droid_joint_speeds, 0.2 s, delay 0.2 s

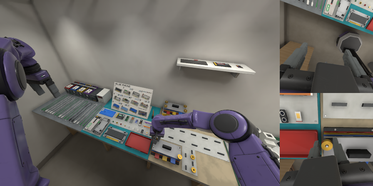R joints 106 -1 38 81 -44 -52 70, 502 -22 73, 1 0 -100, 7 -100 0, 34. L joints 154 6 -53 78 48 -98 -24, 416 569 468, 0 0 -100, 0 -100 0, 94. Torso joints 789. Base. Camera 135 19 766, 78 17 -60, 21 -98 0

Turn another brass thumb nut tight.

[-0.26, 0.25, 0.39, -0.01, -0.37, -0.34, -2.00, 0.64, 0.00, 0.00, 0.00, 0.01, 0.00, 0.01, 0.00, 0.00, 0.002, 0.000, 0.000, 0.00]
